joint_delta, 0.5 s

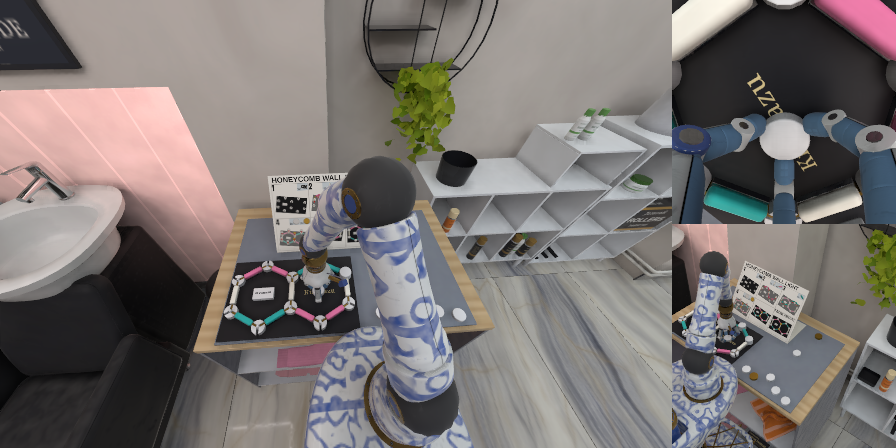R joints -20 30 11 125 -12 26 -80, 382 179 31, 0 0 -100, -50 86 0, 36, tips 0 -25 146, 23 13 146, -23 14 146. Torso joints 504. Base. Head -4 47. Camera 19 145 748, 68 -5 -73, -7 -100 0

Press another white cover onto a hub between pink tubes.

R484480528403520619514483t500535478i459477467m542476466 B500500500 E499500
